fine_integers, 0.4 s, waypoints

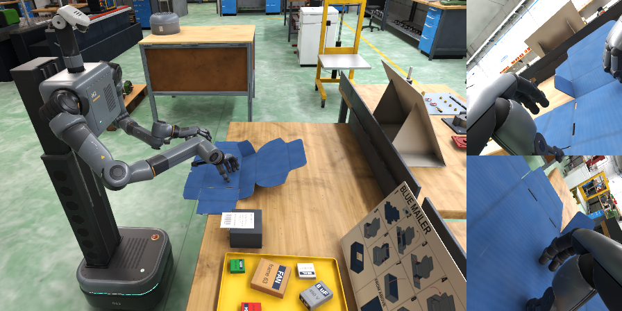R 629 -17 21, 35 0 -94, 13 99 5, 53, tips 17 13 123, 27 82 124, 6 83 124, -16 84 121. L 485 151 75, 53 10 -84, -80 -27 -53, 62, tips 16 -7 124, 27 -86 125, 6 -86 125, -16 -86 121. Base. Camera 763 -1159 843, -8 84 -53, 100 8 -4
62876,-1675,2096,1915,27764,348,5289,1678,1287,12349,2673,8172,12450,560,8280,12446,-1589,8374,12086,48528,15061,7498,-21611,15811,-5375,6200,1639,-735,12351,2709,-8559,12467,560,-8609,12456,-1613,-8642,12112,0,0,0

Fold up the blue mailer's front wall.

62825,-2121,214,1883,27924,433,5930,1977,672,12374,2668,8227,12499,560,8243,12456,-1584,8326,12014,45250,11158,6222,-20247,13043,-5300,6197,1649,-739,12353,2698,-8589,12468,560,-8621,12458,-1661,-8672,12107,3,0,0
